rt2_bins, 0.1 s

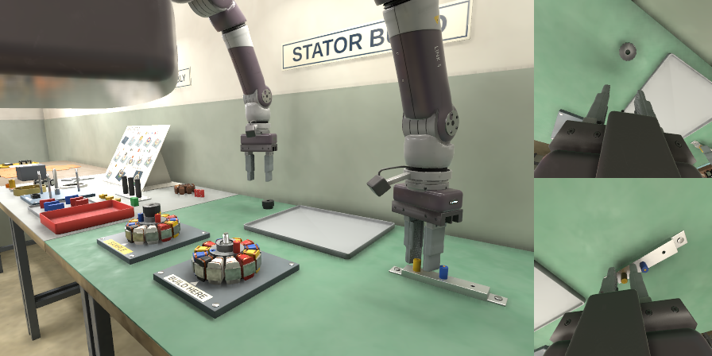R 516 -190 30, 0 -1 -100, -15 -99 1, 25. L 495 299 110, -1 0 -100, 57 -82 0, 46. Base. Camera 36 -474 259, 52 84 -17, 85 -53 -2

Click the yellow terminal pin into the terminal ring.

0 128 127 128 130 128 128 255 128 128 128 128 128 128 131 128 128 128
